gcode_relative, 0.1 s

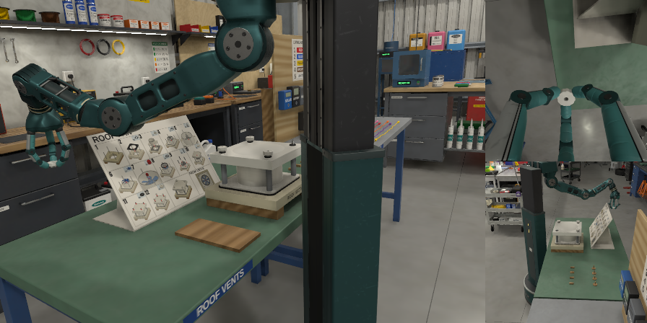R 613 -285 998, 0 0 -100, -24 97 0, 23, tips 0 -20 151, 17 10 151, -17 10 151. Base. Camera 190 777 1233, -11 -96 -26, -99 13 -6

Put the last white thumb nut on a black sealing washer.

G91 G1 X0.0 Y0.0 Z7.7 A0.0 B0.0 C0.0 S7.8
